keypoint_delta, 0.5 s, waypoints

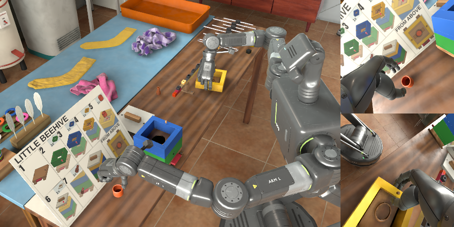R 197 1020 1361, 8 96 28, -25 29 -92, 24, tips 15 27 124, 24 67 125, 6 66 125, -9 40 66, -22 40 60. L -189 972 732, 0 100 0, 80 0 -60, 53, tips 15 -13 124, 24 -81 126, 6 -81 125, -10 -40 66, -21 -39 60. Base. Camera 1050, 0 67 75, 100 0 0

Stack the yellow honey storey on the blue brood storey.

R500504500495506481505494519t501513497i499492499m500491498r500500499l501500499 L499499501504501497497501502t500500500i500500500m500501500r500500499l500500500 B500500500
